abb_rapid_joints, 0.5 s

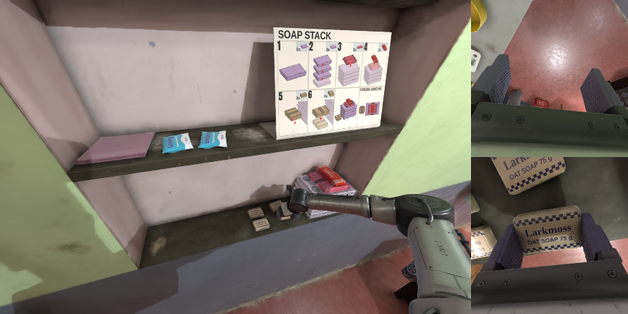R joints 23 84 -50 99 62 -53 56, 426 -590 48, 29 -18 -94, -52 -85 0, 73. L joints -32 127 38 99 120 -85 29, 486 388 409, 0 0 -100, 0 -100 0, 94. Torso joints 465. Head -42 33. Camera 226 -60 715, 62 -57 -54, -67 -74 0
T_ROB_R: MoveAbsJ [23.4,83.8,-49.7,98.6,61.7,-52.6,55.6], vmax, fine, tool0;
T_ROB_R: g_MoveTo 73.2;
T_ROB_L: MoveAbsJ [-32.1,126.8,37.9,98.8,120.2,-85.4,29.2], vmax, fine, tool0;
T_ROB_L: g_MoveTo 94.0;
Set_torso [464.6];
Set_head [-42.4,33.0];

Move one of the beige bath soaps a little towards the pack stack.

T_ROB_R: MoveAbsJ [22.8,85.5,-49.4,90.5,70.2,-47.9,42.9], vmax, fine, tool0;
T_ROB_R: g_MoveTo 60.6;
